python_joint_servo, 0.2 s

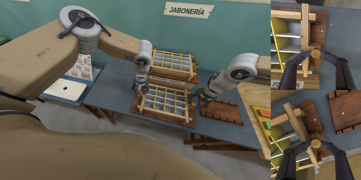R joints 98 31 -121 96 -62 4 -94, 402 -274 84, 0 0 -100, -38 -92 0, 24, tips 0 -20 146, 0 20 146. L joints 96 -4 -119 77 -62 11 89, 400 70 85, 0 0 -100, -12 99 0, 23, tips 0 20 146, 0 -20 146. Torso joints 588. Base. Head 15 57. Camera 86 17 604, 52 14 -84, 26 -97 0
right.servo_j([1.712, 0.546, -2.119, 1.667, -1.085, 0.067, -1.644])
right.gripper.move(0.024)
right.move_thumb(0.000, -0.020, 0.146)
right.move_index(0.000, 0.020, 0.146)
left.servo_j([1.675, -0.068, -2.082, 1.345, -1.082, 0.200, 1.557])
left.gripper.move(0.023)
left.move_thumb(0.000, 0.020, 0.146)
left.move_index(0.000, -0.020, 0.146)
torso.move(0.588)
base.move(0.000, 0.000, 0.000)
head.move(0.261, 0.995)

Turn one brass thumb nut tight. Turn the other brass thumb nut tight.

right.servo_j([1.668, 0.570, -2.036, 1.658, -1.148, 0.038, -1.183])
right.gripper.move(0.009)
right.move_thumb(0.000, -0.014, 0.144)
right.move_index(0.000, 0.011, 0.143)
left.servo_j([1.733, -0.097, -2.190, 1.376, -0.971, 0.263, 1.144])
left.gripper.move(0.008)
left.move_thumb(0.000, 0.013, 0.143)
left.move_index(0.000, -0.009, 0.143)
